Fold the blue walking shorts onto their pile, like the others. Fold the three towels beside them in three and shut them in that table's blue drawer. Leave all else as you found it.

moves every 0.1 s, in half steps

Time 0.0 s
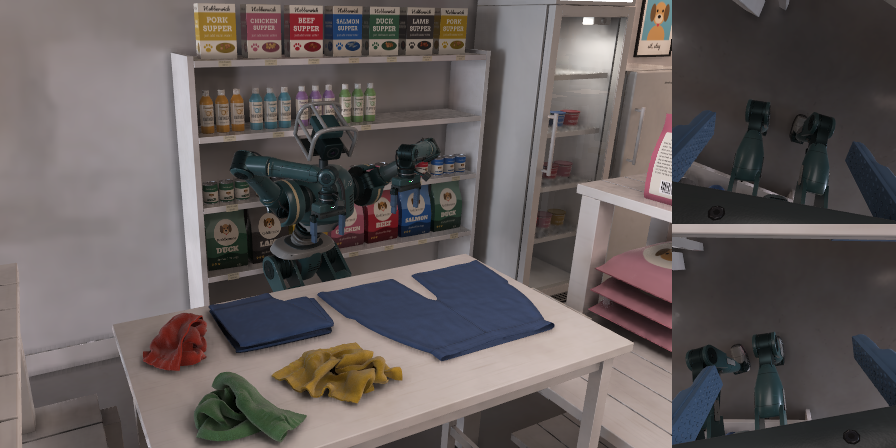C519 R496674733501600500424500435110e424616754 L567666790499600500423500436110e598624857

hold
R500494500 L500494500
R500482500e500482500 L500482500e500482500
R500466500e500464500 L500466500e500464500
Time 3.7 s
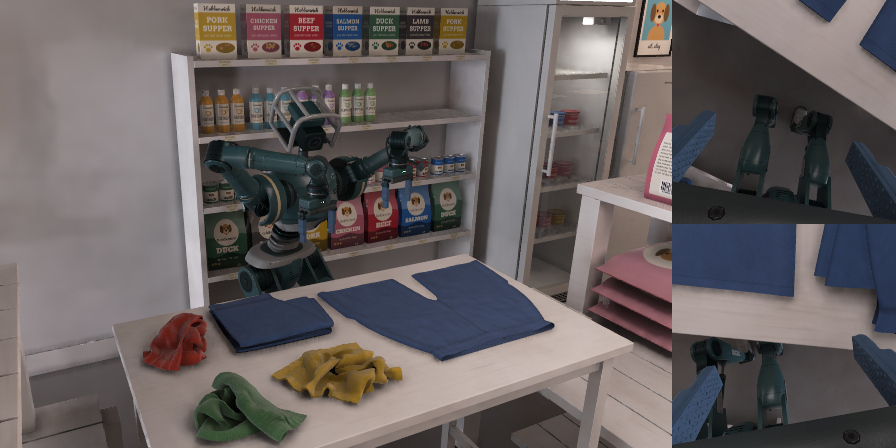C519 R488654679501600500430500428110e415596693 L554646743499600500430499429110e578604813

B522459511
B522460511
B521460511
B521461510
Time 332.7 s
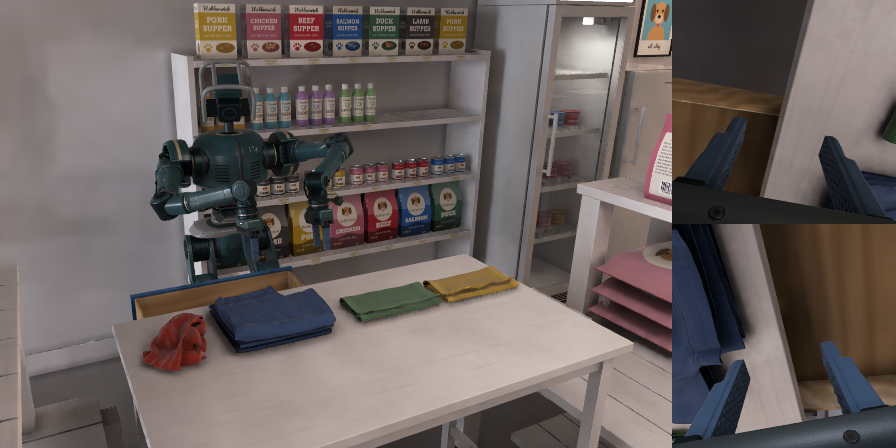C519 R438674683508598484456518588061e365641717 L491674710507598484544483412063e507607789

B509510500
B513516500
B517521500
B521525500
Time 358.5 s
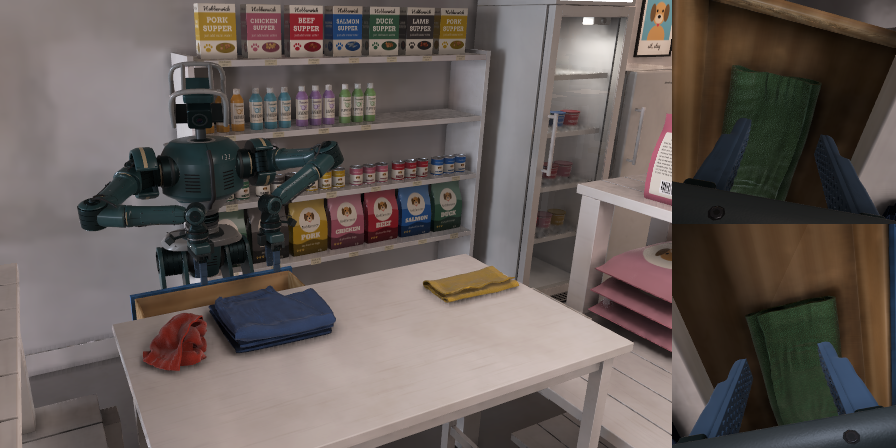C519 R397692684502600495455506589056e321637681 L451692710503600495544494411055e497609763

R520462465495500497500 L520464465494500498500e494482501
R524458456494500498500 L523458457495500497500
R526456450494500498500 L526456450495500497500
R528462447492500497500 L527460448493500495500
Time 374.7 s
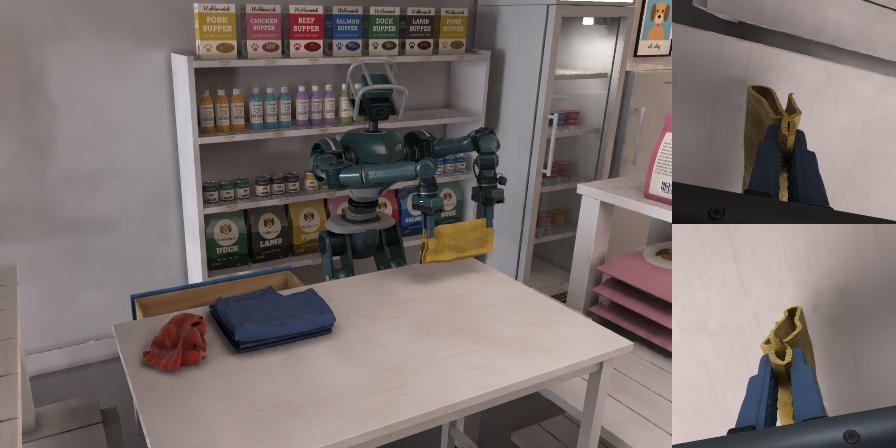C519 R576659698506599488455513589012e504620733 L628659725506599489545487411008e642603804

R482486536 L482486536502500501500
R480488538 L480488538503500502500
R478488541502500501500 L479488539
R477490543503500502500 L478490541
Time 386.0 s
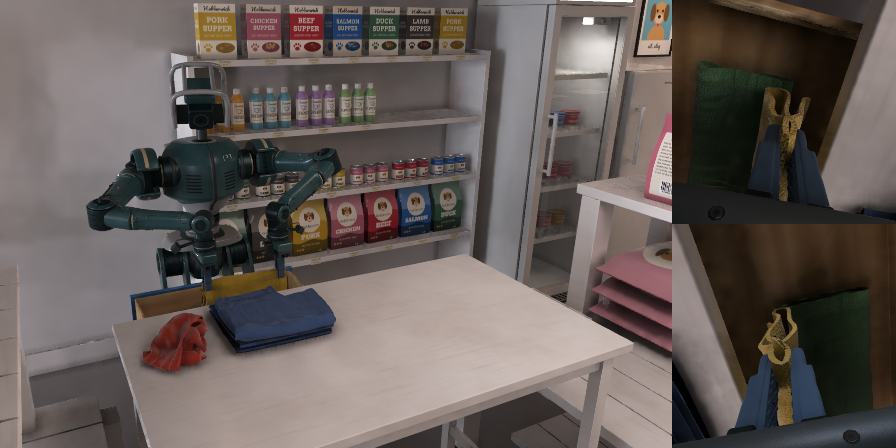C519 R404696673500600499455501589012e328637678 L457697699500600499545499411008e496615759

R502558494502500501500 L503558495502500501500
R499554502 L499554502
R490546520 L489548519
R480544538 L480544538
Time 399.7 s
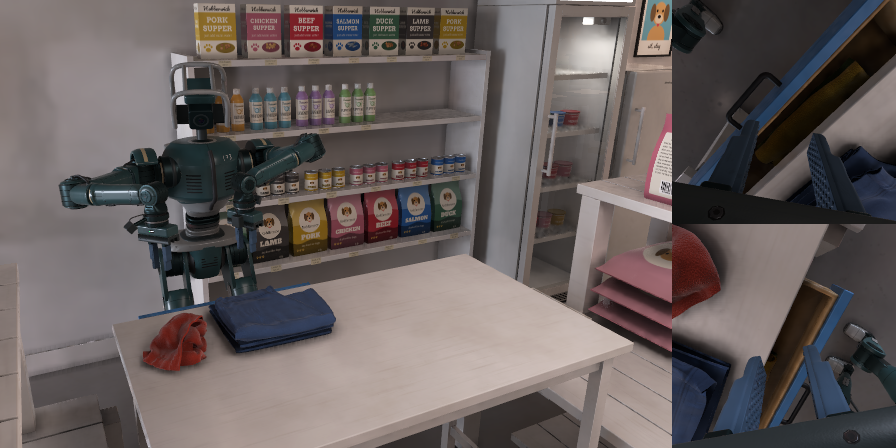C519 R378666645503600495410505544033e309621682 L430670696500600501583500445042e481600750

R482486463502484504500 L444494472500486500500
R484486464503484502500 L441496473500486500500
R484486467502484501500 L438496470500486500500
R483488468502486501500 L434496468498488499500
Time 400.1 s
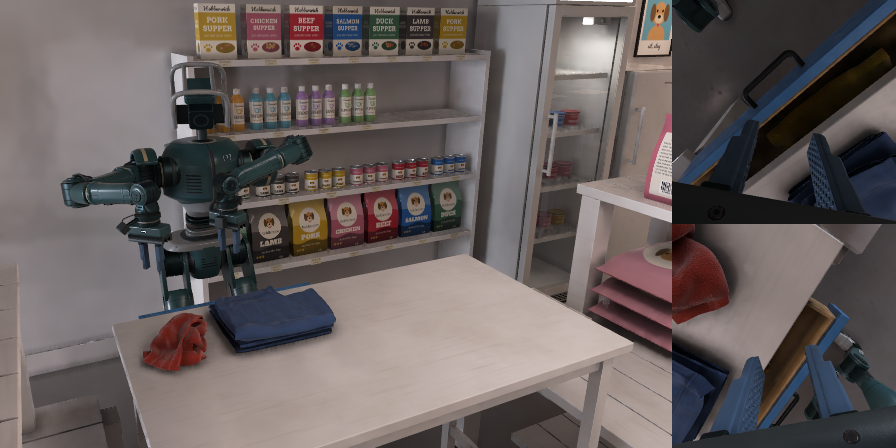C519 R374663638502600497406503533036e311620681 L417669690500600501589500453042e471600742

R482490470502486504500 L427496468497488500500
R483492473502484504503 L424498468499486502497
R485494477503486502500 L430498470500488500500
R487498481502488501500 L438500473500490500500
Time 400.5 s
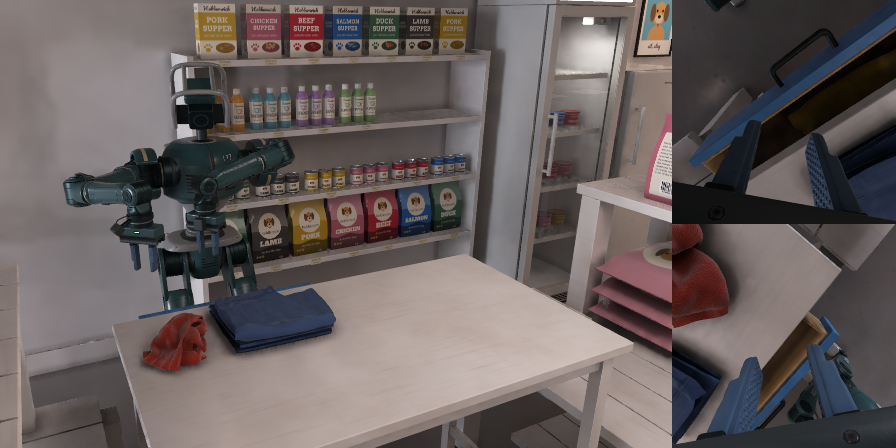C519 R371661633501600500403501523039e313619680 L402669684500600501592500461039e456602736

R490498486502492501500 L451500480499492502500
R491500491502494501500 L465500487499494502500
R496500495500496500500 L483498493
R498500499 L494500498
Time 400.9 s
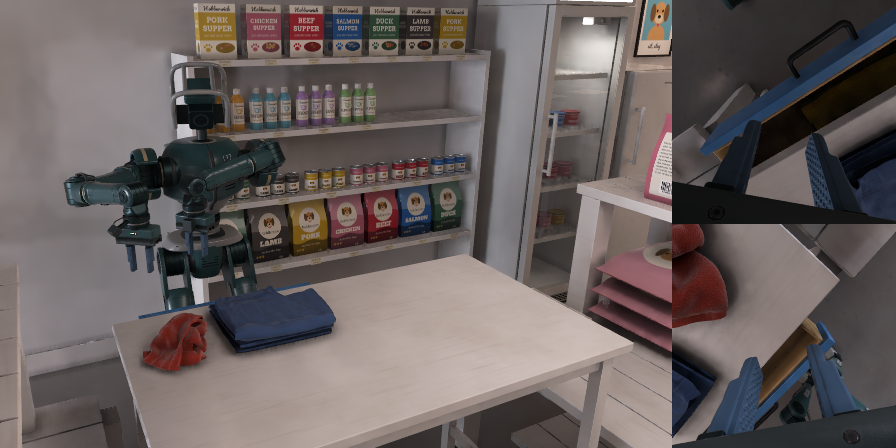C519 R369661631500600500402500519039e313619680 L396669681500600500594500465039e448604734

hold
hold
hold
B504497502
B512491505
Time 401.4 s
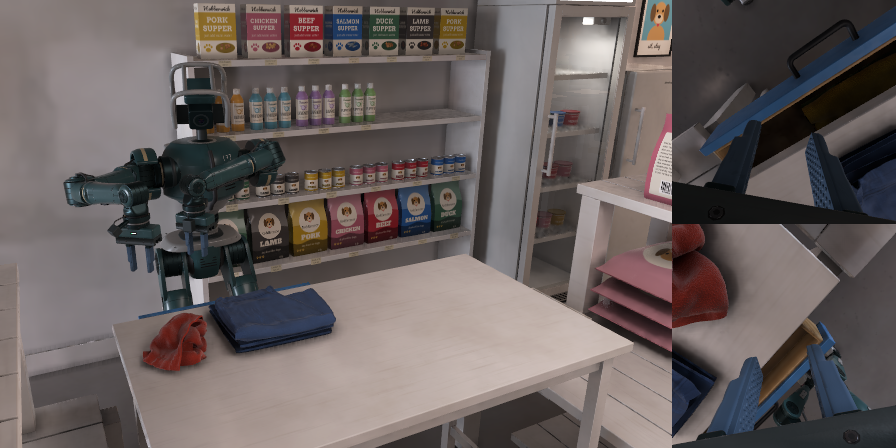C519 R369661631500600500402500519039e313619680 L396669681500600500594500465039e449604733

B522484510
B530478513
B537473516
B543469519
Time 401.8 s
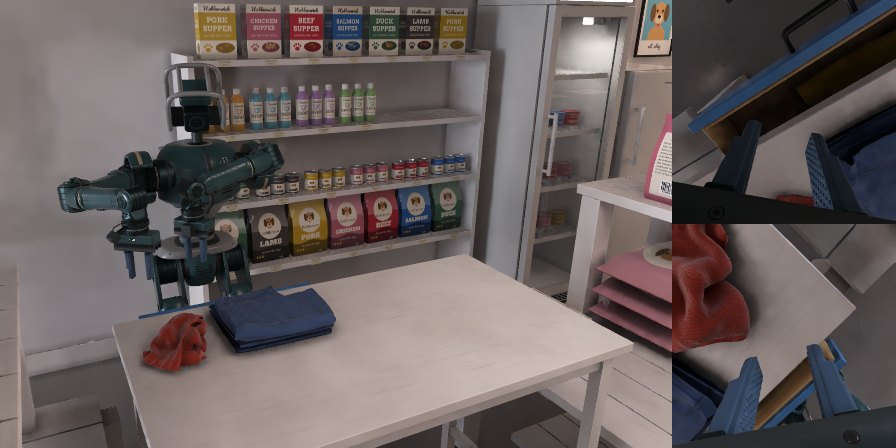C519 R373661616500600500401500515039e315619663 L398669668500600500595500468039e448603722

B547467521
B549465522
B549465522
B547466521
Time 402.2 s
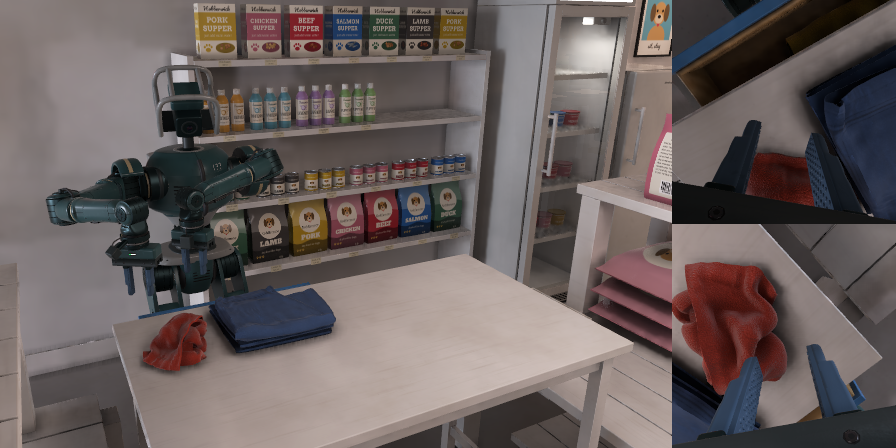C519 R381661592500600500400500509039e320619635 L402669644500600500597500474039e449604702

B544468519
B540472518
B534476515
B526481512
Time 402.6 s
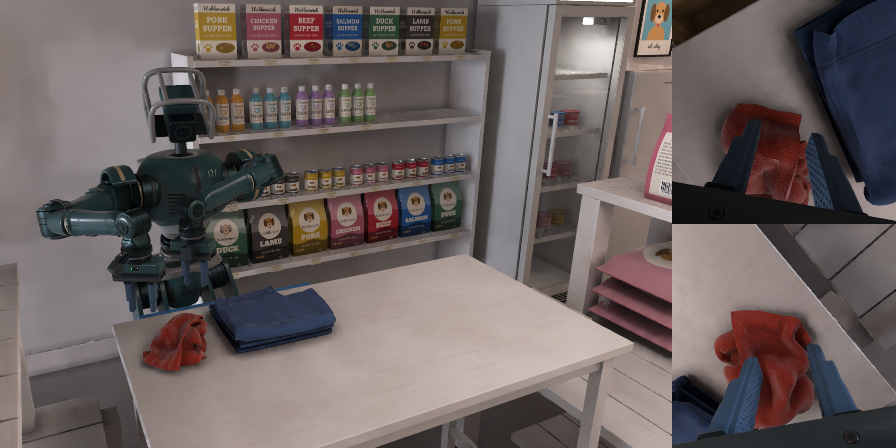C519 R388661571500600500400500504039e325619611 L407669625500600500598500479039e451604685

B517487508
B508494504
hold
hold
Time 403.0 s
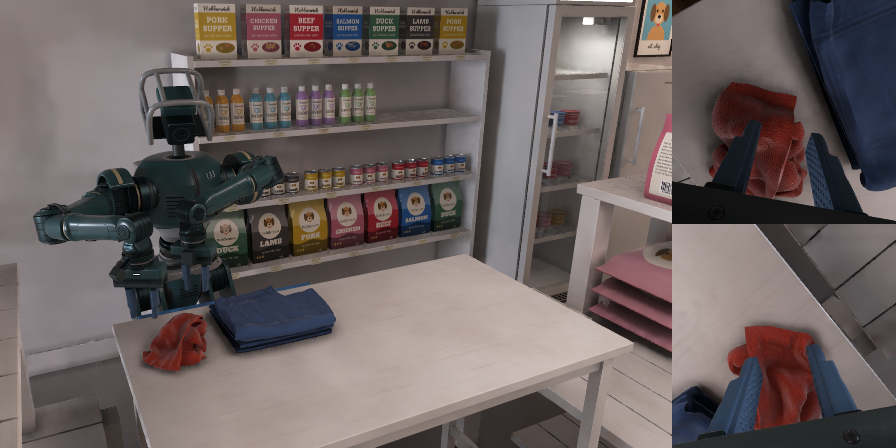C519 R391661565500600500400500502039e327619605 L408669619500600500598500481039e452604680

hold
hold
hold
hold
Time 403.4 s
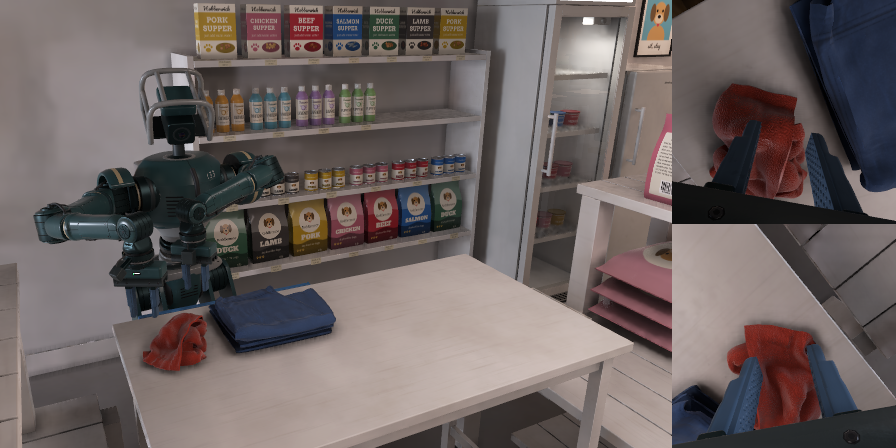C519 R391661566500600500400500502039e327619605 L408669620500600500598500481039e452604680

L502508501
L502518501497500500500
L502530501494500501500
L503536502492500501500
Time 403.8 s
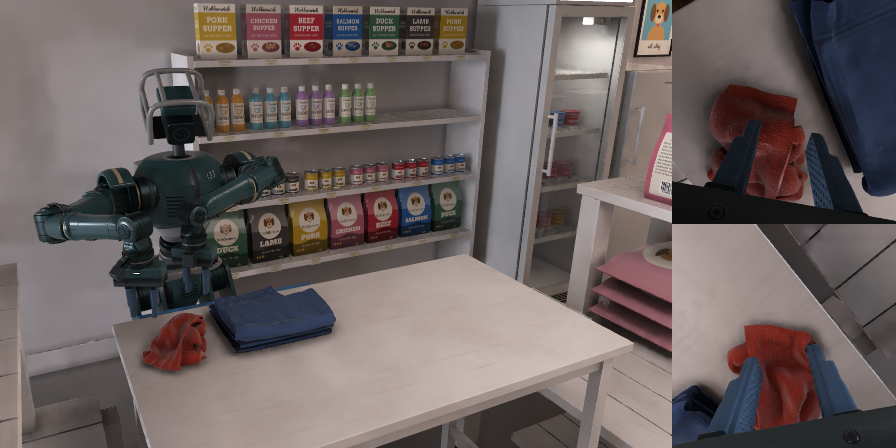C519 R391661566500600500400500502039e327619605 L408672620499600498598500481039e453605680

L503542502492500501500
L502546501492500501500
L499550502492500501500
L500550500492500501500
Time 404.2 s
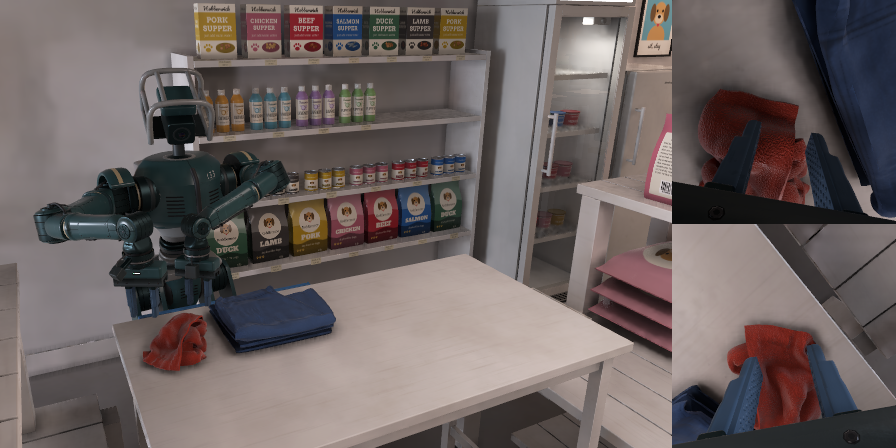C519 R391661566500600500400500502039e327619605 L409682620498600492598500481039e456608680

L501548498
L500546497
L499544494
L497542493
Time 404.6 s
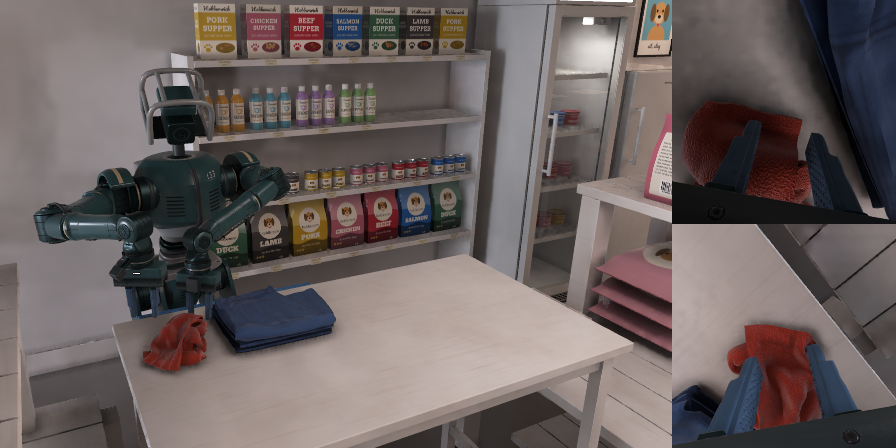C519 R391661566500600500400500502039e327619605 L409692620498599490598500481039e456613679

L499532494
L499522494
hold
hold
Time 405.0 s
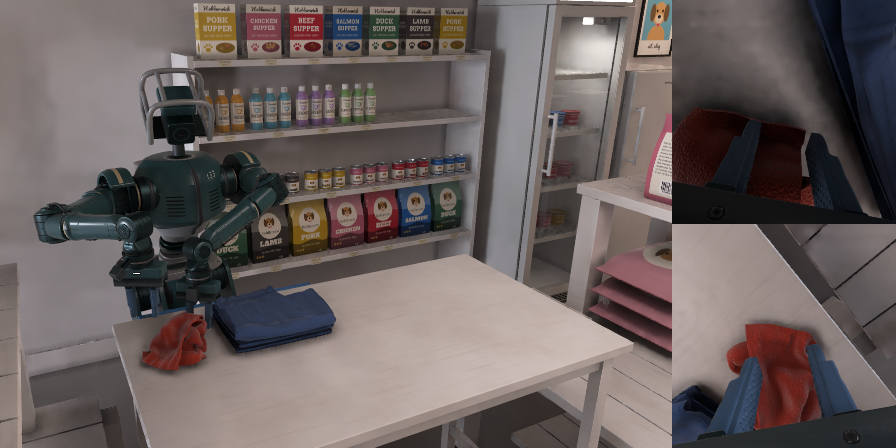C519 R391661566500600500400500502039e327619605 L409697618498599490598500481039e455617678

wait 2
L500500500
hold
L500502500
L500504500
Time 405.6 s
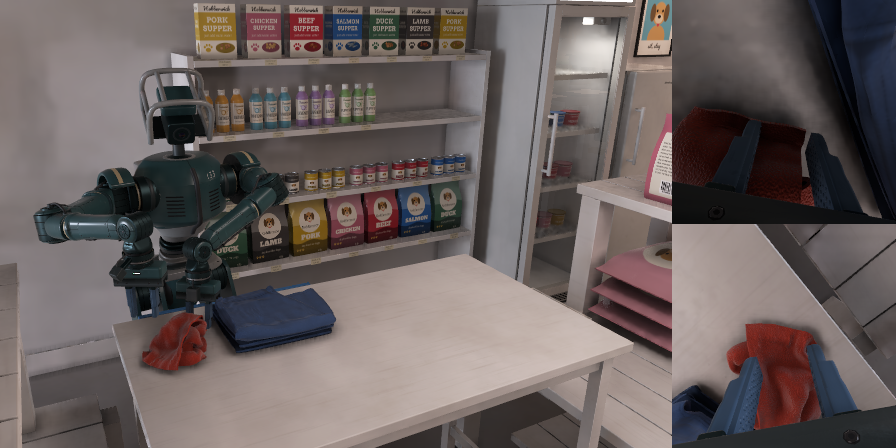C519 R391661566500600500400500502039e327619605 L409697618498599490598500481039e455617678

L500508500
L500510500
L498512499
L500512497
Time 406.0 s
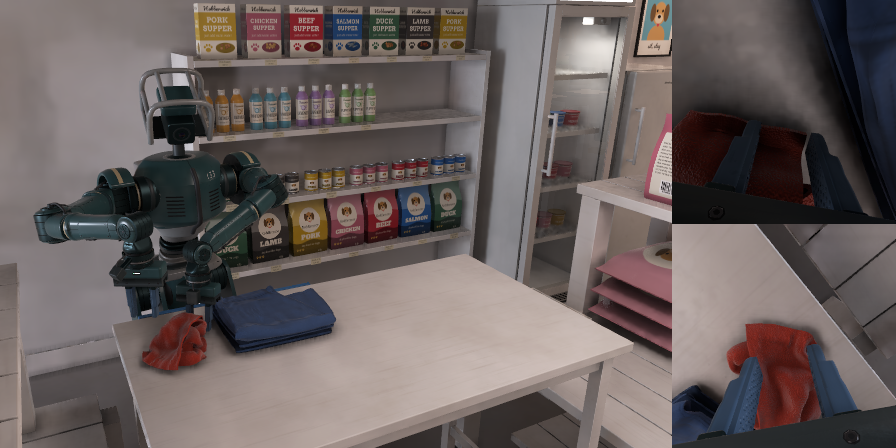C519 R391661566500600500400500502039e327619605 L408699618498599490598500481039e454618678

L500510497
L500506500
L500504500
hold
hold
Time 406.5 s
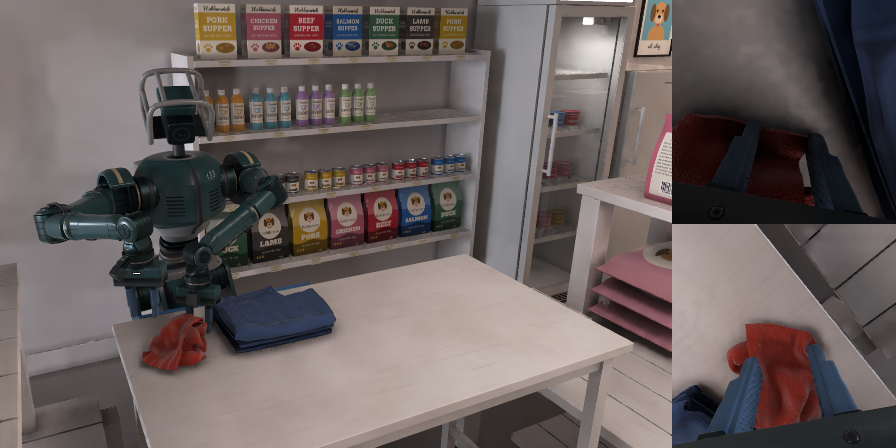C519 R391661566500600500400500502039e327619605 L408700618498599490598500481039e454619678

L500502503
L500502507
L498502513501500498500
L494502518503500500500
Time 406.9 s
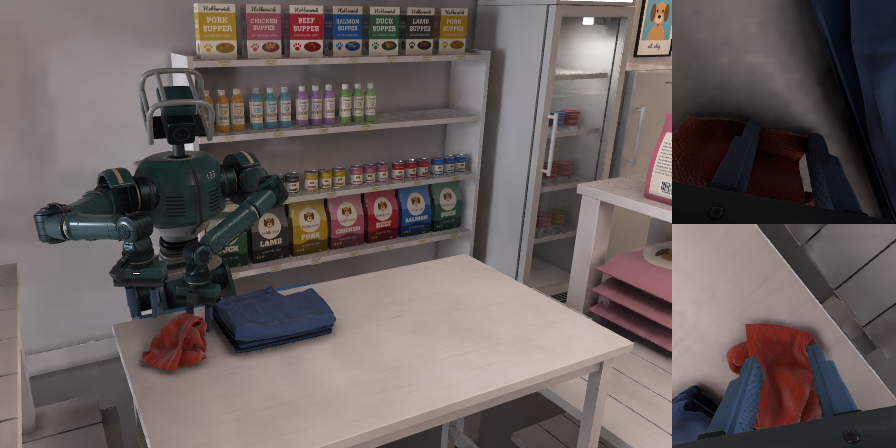C519 R391661566500600500400500502039e327619605 L408700620498600490598500481039e454618678

L495502521503500500500
L495502521504500498500
L495502521504500498500
L495502521
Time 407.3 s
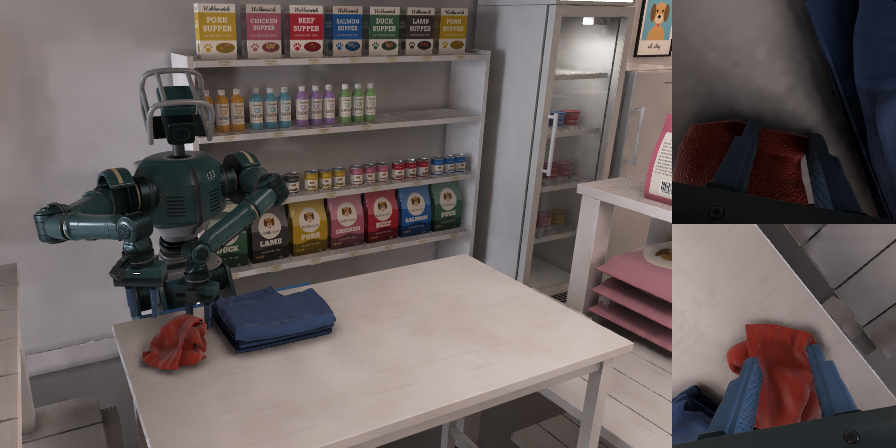C519 R391661566500600500400500502039e327619605 L407700624499600492598500481039e455617678

L497502522503500500500
L498502520504500501500
L497502515
L496502512503500500500
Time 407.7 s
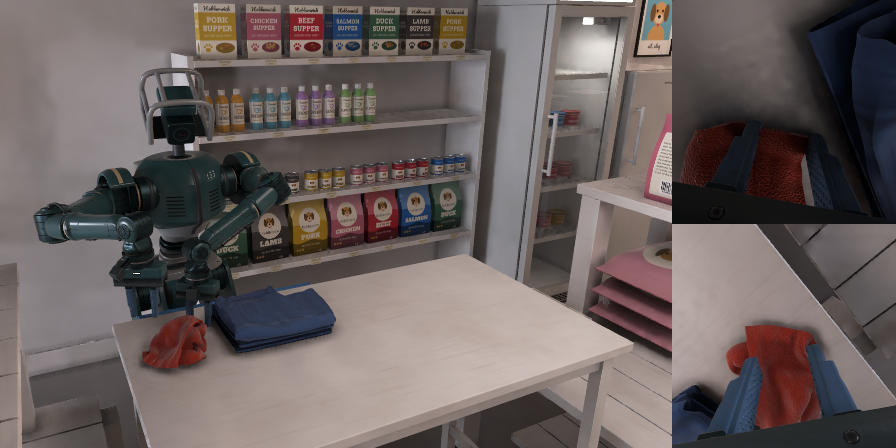C519 R391661566500600500400500502039e327619605 L406700627498600494598501481039e456616679

hold
hold
hold
L500500500502500501500
L501496498503500502500
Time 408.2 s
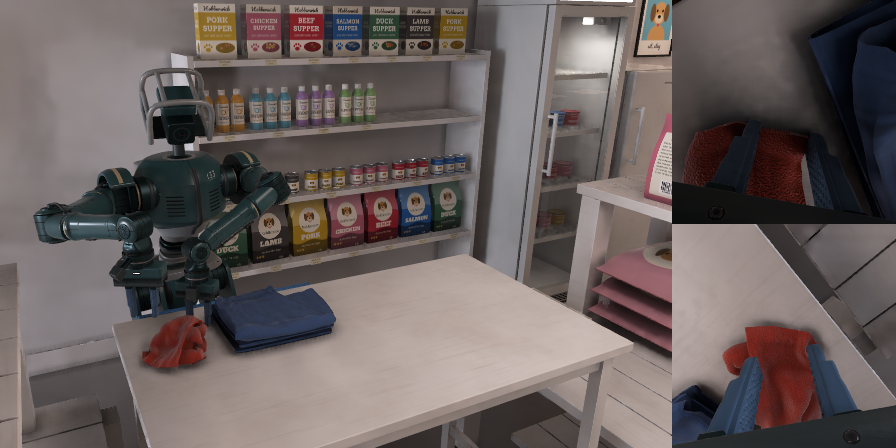C519 R391661566500600500400500502039e327619605 L406700628498600495598501481039e456616679

L502494497505498503500
L502492497505498506500
L501494496505498506500
L502498494505498506500
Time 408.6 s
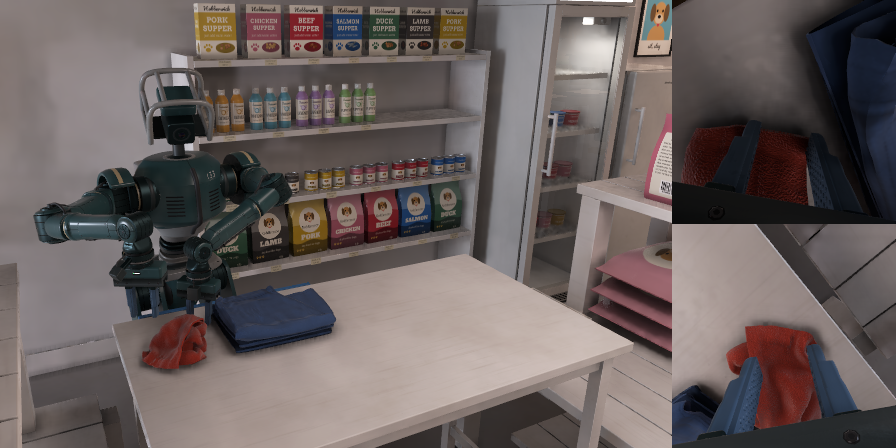C519 R391661566500600500400500502039e327619605 L407699627495600499598505483039e457617679

L500502493504498505500
L500506493503498507500
L499506494503498507500
L501506496
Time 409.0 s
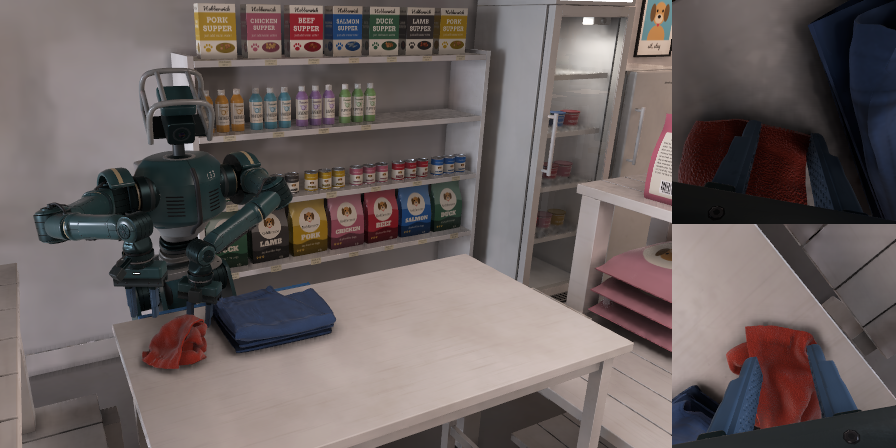C519 R391661566500600500400500502039e327619605 L406700626490600501598510484039e458620679

L500504497
hold
hold
hold
L497504500500500500496
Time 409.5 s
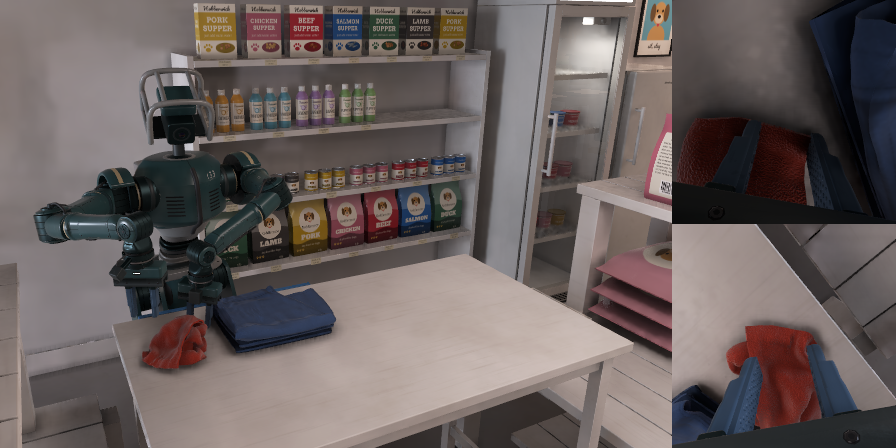C519 R391661566500600500400500502039e327619605 L406700626490599501598510484039e457620679

L497506500500500500490
L496506502
L496506502502500501497
L494508501
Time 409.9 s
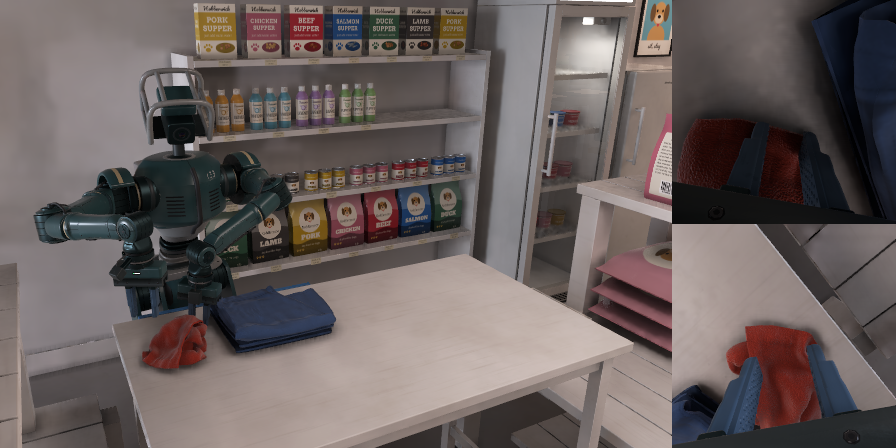C519 R391661566500600500400500502039e327619605 L406700626490599502598510485027e457620679

L494506501500500500495
L493506503
L493506503502502501495
L493506503
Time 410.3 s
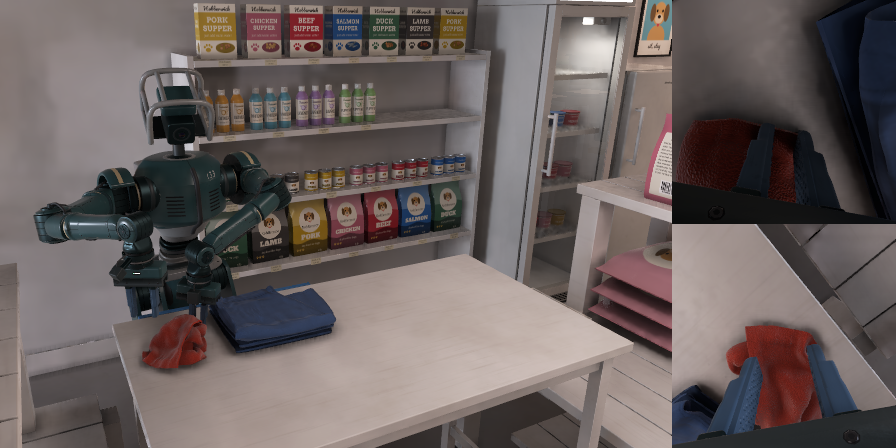C519 R391661566500600500400500502039e327619605 L405700626490599502598510484018e457620679

L493506503502500501494
hold
L494506501
L496506502500500500494
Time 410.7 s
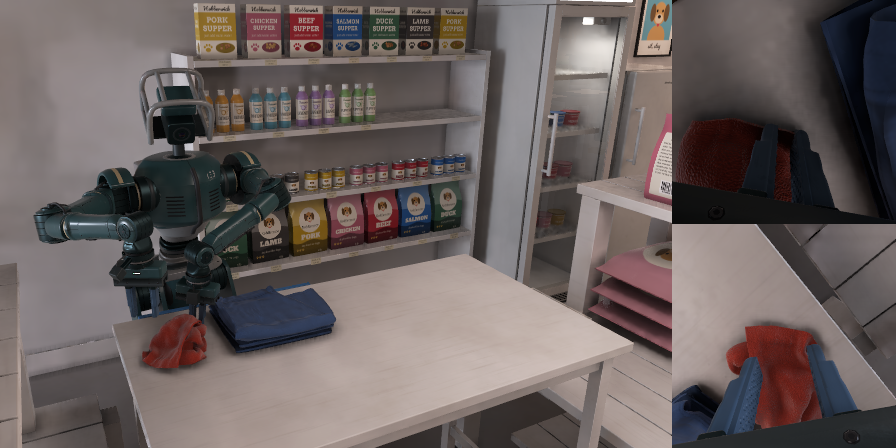C519 R391661566500600500400500502039e327619605 L405700626490599502598510485009e456620678

L496506502500500500494
hold
L496506502500502500495
hold
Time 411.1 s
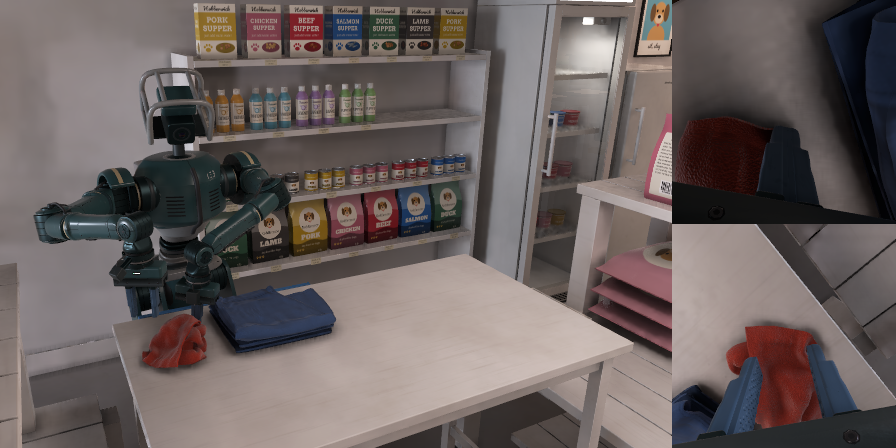C519 R391661566500600500400500502039e327619605 L405700626490600501598510484000e456620678

hold
L499504502502500501500
hold
hold
hold
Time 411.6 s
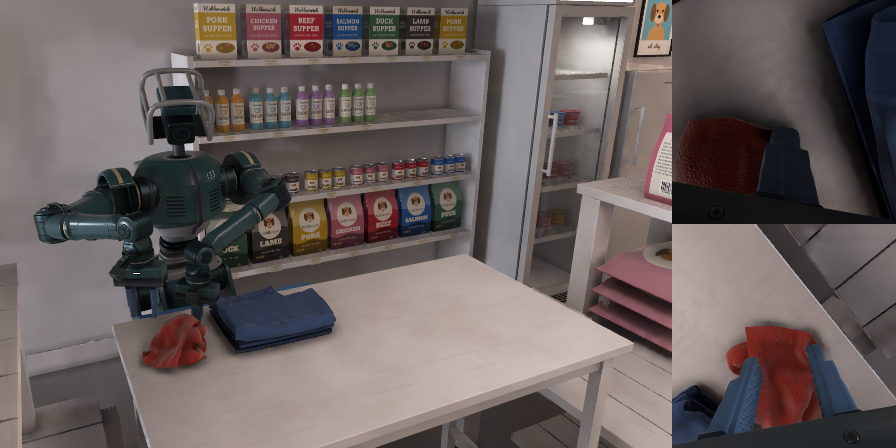C519 R391661566500600500400500502039e327619605 L405700626490599502598510484000e456620679

L499498502
L499488502500500500510
L497480500500500500508
L497474500500500497519
